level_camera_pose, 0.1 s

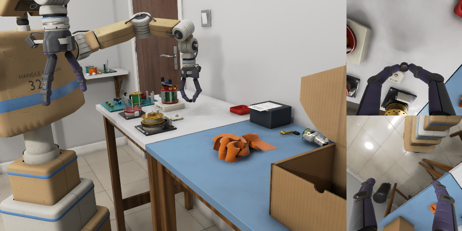R -271 153 751, 0 100 0, 30 0 95, 126, tips 0 -74 146, 0 74 147. L 60 337 1365, 0 100 0, 82 0 -57, 16, tips 0 17 145, 0 -16 146. Base. Camera 1236, -2 29 96, 100 5 0
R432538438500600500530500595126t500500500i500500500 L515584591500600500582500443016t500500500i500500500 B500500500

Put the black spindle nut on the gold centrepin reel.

L511578589500600500599500487001t500486495i500521491
